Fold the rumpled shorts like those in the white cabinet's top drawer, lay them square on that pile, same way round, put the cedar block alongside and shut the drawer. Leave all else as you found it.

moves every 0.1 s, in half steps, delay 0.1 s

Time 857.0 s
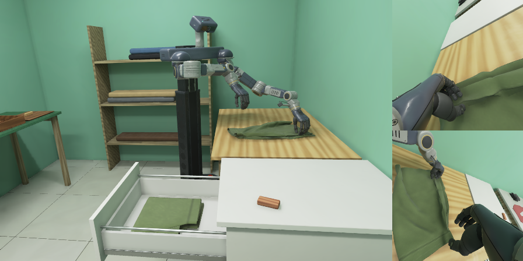C518 R565590646493600506574509433037t515521625i521573625m504573625r488573622l472575609e492529606 L653632638500600500463500593015t516469625i521440626m504439626r487438622l472437609e612577733

Lt500495500i500507500m500506500r500505500l500505500
Lt500494499i500507499m500506499r500505500l500505500
Lt500494499i500508498m500506499r500505500l500505500
Lt500494499m500506499r500505500l500505500
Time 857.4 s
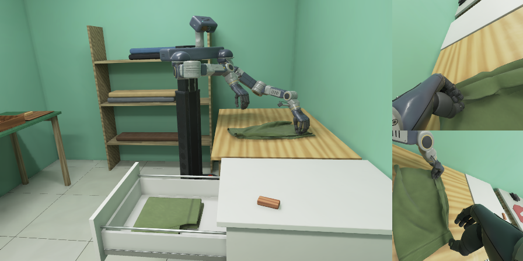C518 R565590646493600506574509433037t515521625i521573625m504573625r488573622l472575609e492529606 L653632638500600500463500593002t515464625i521447626m504447626r487444622l472443609e612577733

Lt500494500m500506500r500505500l500505500
Lt501493498i499504499m501502499r500506500l500505500
Lt502479493i498511496m501506497
Lt504468485i498517492m501509494
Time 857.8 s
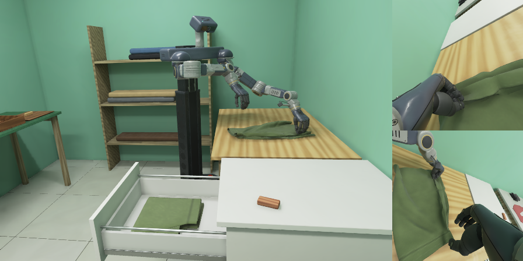C518 R565590646493600506574509433037t515521625i521573625m504573625r488573622l472575609e492529606 L653632638500600500463500593000t515463626i522450625m503450626r487450622l472449609e612577733

L497498501t504466484i498519491m501510495l501501500
hold
hold
Lm501510495
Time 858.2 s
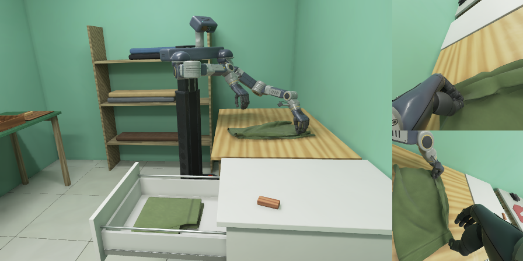C518 R565590646493600506574509433037t515521625i521573625m504573625r488573622l472575609e492529606 L653632638500600500463500593000t515461625i521450626m504451626r487453622l472451609e612577733

hold
hold
hold
hold
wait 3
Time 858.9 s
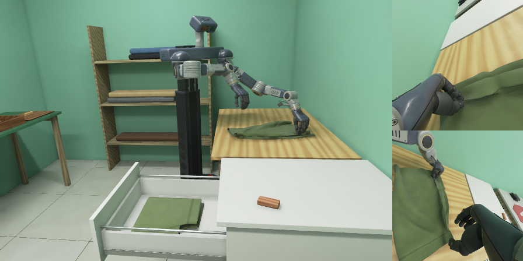C518 R565590646493600506574509433037t515521625i521573625m504573625r488573622l472575609e492529606 L653632638500600500463500593000t516461625i521450626m506450626r487453622l473451609e612577733

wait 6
L497494501
L498490499
L499486497
L499484497
L500482493
